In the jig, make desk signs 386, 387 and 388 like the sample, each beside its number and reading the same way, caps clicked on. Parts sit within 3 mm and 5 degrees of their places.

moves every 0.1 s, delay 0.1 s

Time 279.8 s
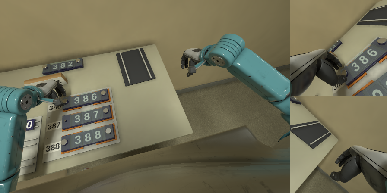C562 R540613342500600500475500597030t515524624i521569626m504569625e603581276 L406620311500600500525500403031t515476625i521430626m504430625e402599222

L458496491
L449499489501500500500
L445501488
L445503488
L445507488
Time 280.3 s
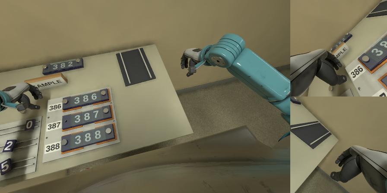C562 R540613342500600500475500597030t515524624i521569626m504569625e604581276 L381619306500600501525501403031t515476625i521430626m504430625e391593213

L447510488501500501500
L457511490
L471512493
L485512497
L495510499
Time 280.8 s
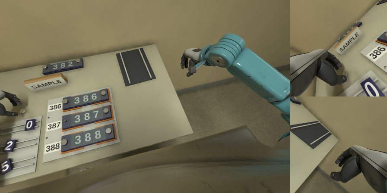C562 R540613342500600500475500597030t515524624i521569626m504569625e604581276 L361625302500600502525502403031t515476625i521430626m504430625e386588209

L500507500
L501504500
hold
L500501500
hold
hold
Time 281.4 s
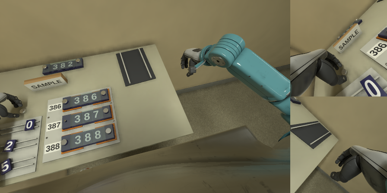C562 R540613342500600500475500597030t515524624i521569626m504569625e603581276 L361627302499600502525502403031t515476625i521430626m504430625e387589209

L500504504
L499509508
L499511506
L500510502
L500508500
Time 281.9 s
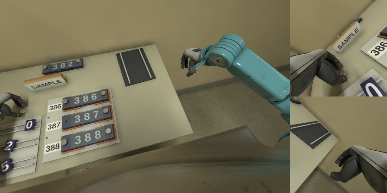C562 R540613342500600500475500597030t515524624i521569626m504569625e603581276 L361631304499600502525502403031t515476625i521430626m504430625e388590211

L500506500
L500504500
hold
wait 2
Lt500492500i500506500m500506500
Lt500487500i500512500m500512500
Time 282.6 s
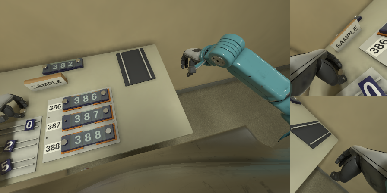C562 R540613342500600500475500597030t515524624i521569626m504569625e603581276 L361633304499600502525502403030t515476625i521430626m504430625e388590211

Lt500494500i500506500m500504500
Lt501493498i500504499m500502499
Lt501492497i499503498m500501498
Lm500503499
L500498500t500495499
